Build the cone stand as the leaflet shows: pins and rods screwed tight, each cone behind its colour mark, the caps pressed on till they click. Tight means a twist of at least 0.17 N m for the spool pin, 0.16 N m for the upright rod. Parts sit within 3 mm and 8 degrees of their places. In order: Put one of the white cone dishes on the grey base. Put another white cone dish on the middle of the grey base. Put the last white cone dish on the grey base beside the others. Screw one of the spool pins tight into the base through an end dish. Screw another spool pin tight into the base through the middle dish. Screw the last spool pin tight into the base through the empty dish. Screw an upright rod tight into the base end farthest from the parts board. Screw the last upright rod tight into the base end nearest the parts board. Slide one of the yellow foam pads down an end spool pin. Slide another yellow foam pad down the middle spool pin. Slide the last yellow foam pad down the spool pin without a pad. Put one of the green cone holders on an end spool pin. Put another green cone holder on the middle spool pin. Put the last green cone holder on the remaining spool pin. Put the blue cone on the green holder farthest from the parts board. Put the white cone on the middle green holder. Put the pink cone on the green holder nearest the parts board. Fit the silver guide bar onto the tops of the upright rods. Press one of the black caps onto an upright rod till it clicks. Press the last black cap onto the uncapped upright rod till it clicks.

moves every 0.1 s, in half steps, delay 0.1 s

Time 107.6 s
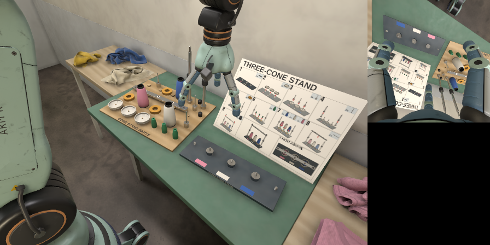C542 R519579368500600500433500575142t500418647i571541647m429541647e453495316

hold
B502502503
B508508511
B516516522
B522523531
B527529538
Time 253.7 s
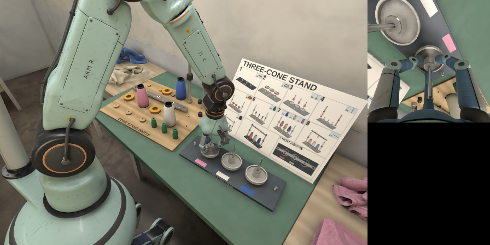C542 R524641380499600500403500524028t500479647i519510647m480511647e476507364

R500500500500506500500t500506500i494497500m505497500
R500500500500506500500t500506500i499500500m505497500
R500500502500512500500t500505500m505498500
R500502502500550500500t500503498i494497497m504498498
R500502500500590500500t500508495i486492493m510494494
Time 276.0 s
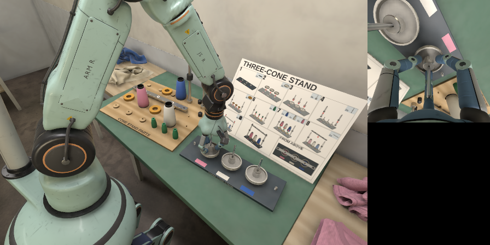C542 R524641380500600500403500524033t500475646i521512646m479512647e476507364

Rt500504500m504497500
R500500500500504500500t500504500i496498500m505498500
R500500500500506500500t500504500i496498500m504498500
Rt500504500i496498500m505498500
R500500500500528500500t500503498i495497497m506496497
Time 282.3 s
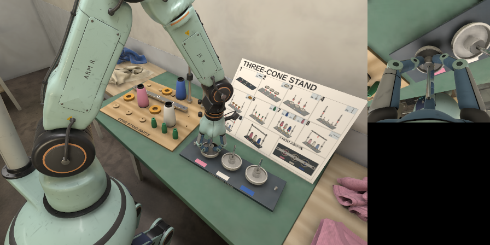C542 R524642380499600500490500401024t500479646i520507646m486512646e476507364

Rt500499500i500502500m496501500
Ri500503500m495500500
Rt500498501i500503501
hold
hold
R498476501i500501500m499499500
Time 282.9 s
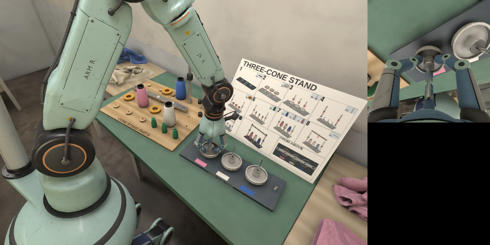C542 R524642380499600500490500401031t500477646i520511647m480513646e476507364

R497452505500492500500
R496436524500458500500
R499434547500426500500
R500436558500410500500
R498442557500406500500
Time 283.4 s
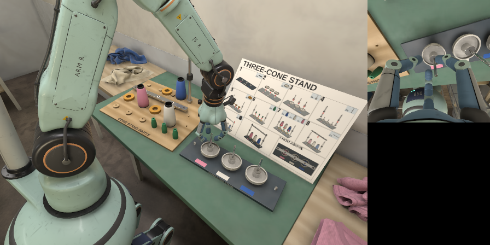C542 R523628386500600500527500404031t500476647i520512647m480512646e467502362

R498442557500404500500
R498444557500406500500
R500446558500406500500
R500446558502406500500
R501446556502406500500
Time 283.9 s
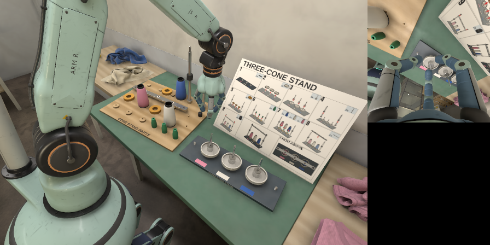C542 R523612402500600500592500461031t500476647i520512647m480512646e462501363

R499446555500406500500
R498446557500404500500
R501448556500408500500
R500446558500406500500
R498446557500406500500
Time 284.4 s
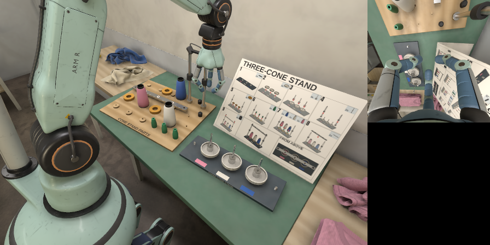C542 R523597418501600500588500547031t500476647i520512647m480512646e461501366

R499448555500408500500
R501450556502408500500
R500450558502406500500
R501450556500406500500
R498452557500406500500
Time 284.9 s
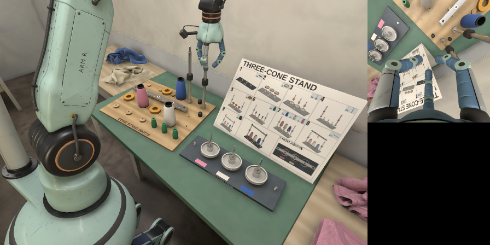C542 R523583433500600500520500598031t500476647i520512647m480512646e464505372

R500456558500406500500
R501462556500406500500
R499470553502410500500
R500490543502430500500
R499510529500452498500
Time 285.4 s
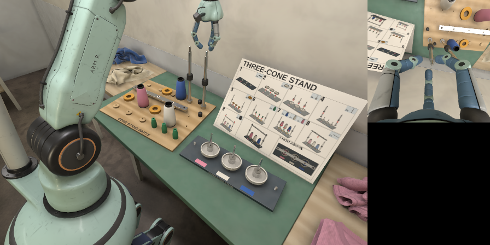C542 R523573447500600500444500583031t500476647i520512647m480512646e468511380

R501512515500476498500
R499506504
hold
R500502498
hold
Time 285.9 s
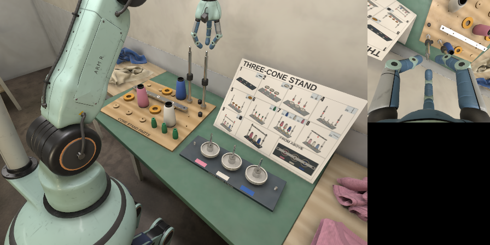C542 R523575451500600500427500569031t500476647i520512647m480512646e469513382

R500502500
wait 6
R500502500
hold
hold
hold
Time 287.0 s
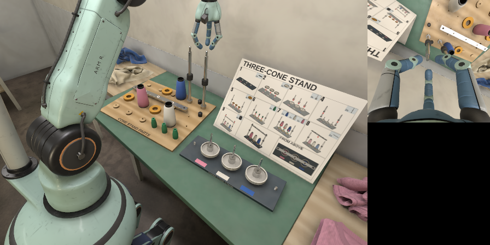C542 R523575451500600500428500569031t500476647i520512647m480512646e468513382

R502516499
R504534499500498502500
R504550501
R502562500500500500500
R500566500
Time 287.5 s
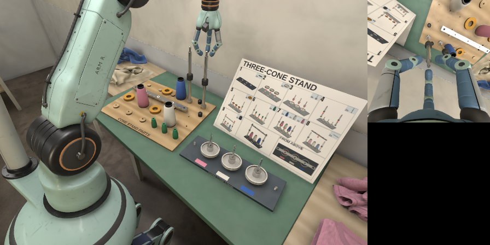C542 R524585451500600500427500569031t500476647i520512647m480512646e469514383

R500562500
R500548500
R500534500
R500516500
R500504500
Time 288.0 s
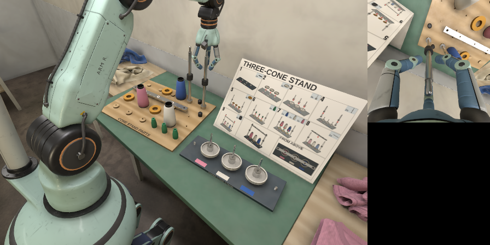C542 R524597451500600500427500569031t500476647i520512647m480512646e470515384

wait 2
Rt500505500i496498500m503498500
hold
Rt500505500i496497500m503498501
Rt500505500i496497500m504498500
Rt500505500i496497500m504498500
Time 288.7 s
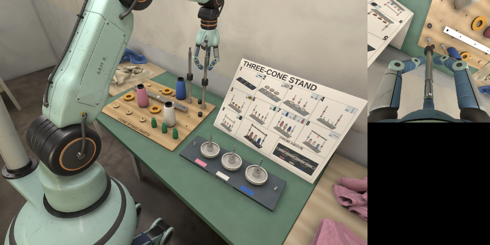C542 R524597451500600500427500569021t500483647i516509647m483510647e470515384

Rt500505500i495498500m505498500
Rt500505500i495498500m504498500
Rt500505500i495498500m504498500
Rt500501500i498498500m500499500
Rt500507496i490494494m510494494
Rt500515491i481488487m520488487
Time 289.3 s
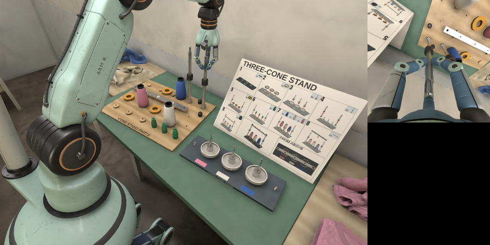C542 R524597451500600500427500569011t500488647i511507647m487508647e470515384

Rt500521487i474485480m526485481
Ri475486481
hold
hold
R500476500
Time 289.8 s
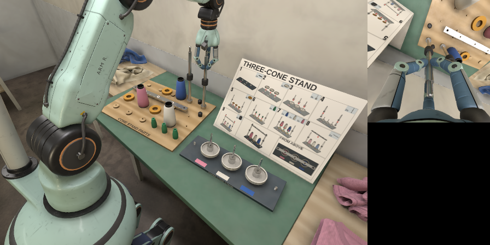C542 R524597451500600500427500569007t500490646i510506646m488507646e470515384

R500450498
R504426484500498500500
R511410470
R523416448500496500500
R532432428500492500500
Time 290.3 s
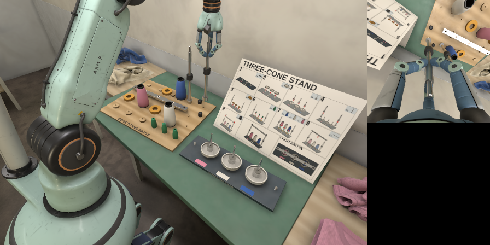C542 R527578444500600500426500567007t500490646i510506646m488506646e469510379

R537452414500490500500
R543468409500490500500
R544480406498490500500
R544488404498490500500
R544494402498490500500
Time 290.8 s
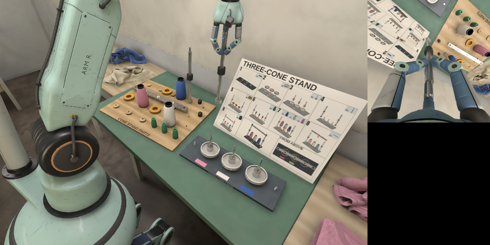C542 R538570419500600501420499560007t500490646i510506646m488507646e467504367

R544498402498490500500
R544500404498490500500
R544500404500490500500
R544500402500490500500
R544498402498490500500
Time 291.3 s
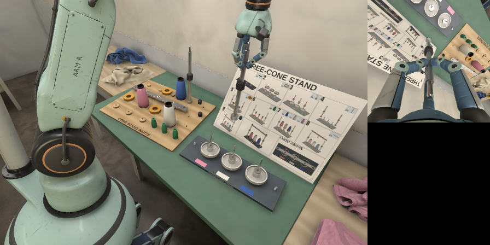C542 R550570392499600501414499552007t500490646i510506646m488507646e469502359

R544498404498490500500
R544500404499490498500
R544500402499490498500
R545498400498490500500
R544500404498490500500
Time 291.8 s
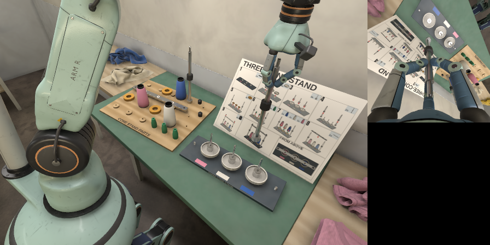C542 R561570368500600501410499544007t500490646i510506646m488507646e474503354

R544504404498490500500
R541518409498490500500
R538536421498490500500
R528560443
R517576463500496498500
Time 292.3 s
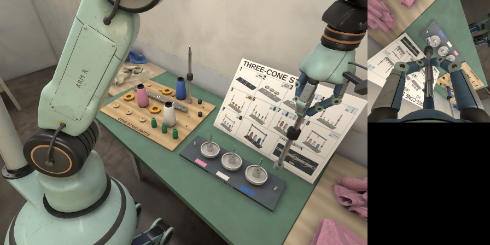C542 R572578343499600500407499536007t500490646i510506646m488507646e485509346

R506572483
R501556494
R500532498
R500512500
R500502500m525487482
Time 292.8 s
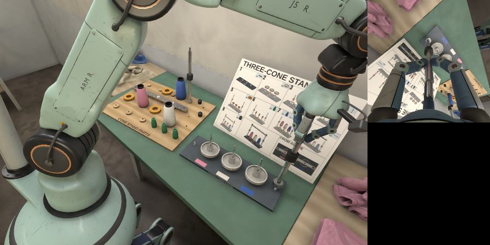C542 R573590341500600501406500534007t500490646i510506646m488507646e488510345

R500502500
R500502500
R500502500
hold
hold
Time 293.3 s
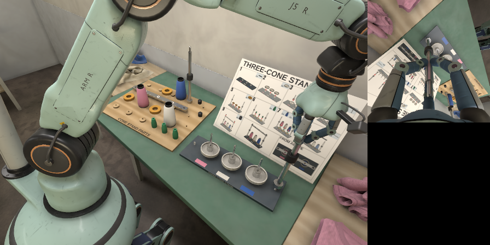C542 R573591341500600500406500535007t500490646i510506646m489507646e488510345

hold
R503498497500500502500
R506498493501500504500
hold
R502502499
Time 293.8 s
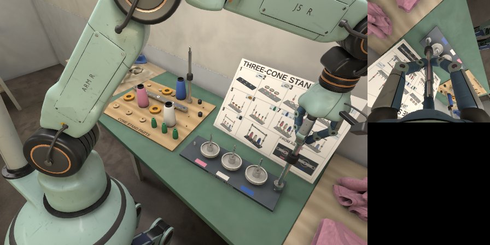C542 R574591340498600501406498535007t500490646i510506646m489507646e489511344

R500502500i474487480
R500502500
hold
hold
hold
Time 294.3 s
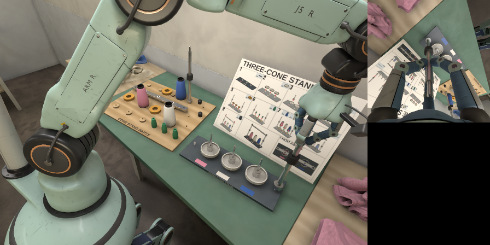C542 R574592340498600501406498535007t500490646i510506646m488507646e490511344

R498502500
R498506500
R498510500
R498510500
R500510500
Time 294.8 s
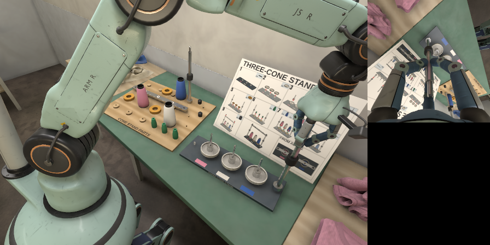C542 R573594340498600501406498535007t500490646i510506646m488507646e490511344

R500508500
R500508500
R500508500
R499508498
Rt500518489i475487481
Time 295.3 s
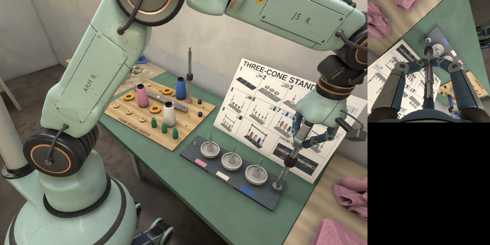C542 R574595340498600501406498534007t500490646i509506646m488507646e490512345

R499508498
R500500498
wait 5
R499500496500504500500t499517490i476487482m525487483
R499500496500514500500t499516490i477487483m524488484
R497500497498554500500t499516491i478488484m523488485
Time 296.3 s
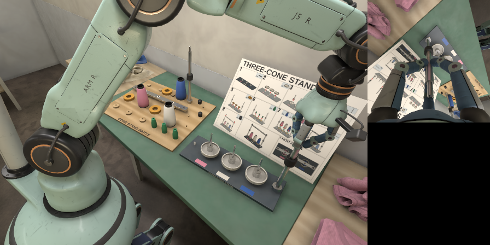C542 R574595340498600501407498535007t500490646i509506646m488507646e490512345

R497500497498596501500t499515491m523489485
R496502499498614501500i478489485
R496502499498620501500t499515492m522489486
R496500501498618500500
R496500501498618500500
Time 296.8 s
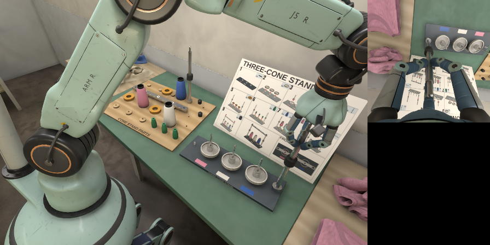C542 R573595340499600501472499596007t500490646i510506646m488507646e489511345

R498502501500620500500
R498502501500622500500
R498500501500620500500
R500502502500618502500t499514492i478490486m521488487
R500502502501618502500
